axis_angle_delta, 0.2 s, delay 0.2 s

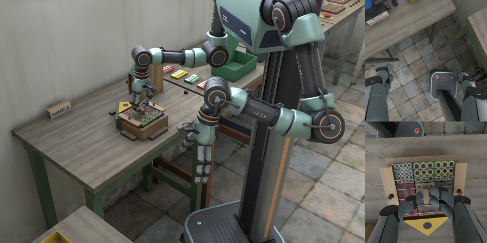R 403 -230 947, 4 4 -100, 86 51 5, 12, tips 0 -15 145, 12 14 146, -12 14 146. L 386 312 1079, 25 0 -97, 0 -100 0, 126, tips 0 75 145, 12 -74 147, -12 -74 147. Base. Camera 716 1097 1801, -29 -77 -56, -94 34 3

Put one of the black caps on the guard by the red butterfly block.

right position: 2.1 -3.2 4.4; rotation: -0.31 0.41 -0.86 6.9; gripper: 2.4; thumb: 0.0 -0.6 0.0; index: 0.0 0.6 0.0; middle: 0.0 0.6 0.0
left position: 0.0 0.1 0.0
base: 0.0 0.0 0.0
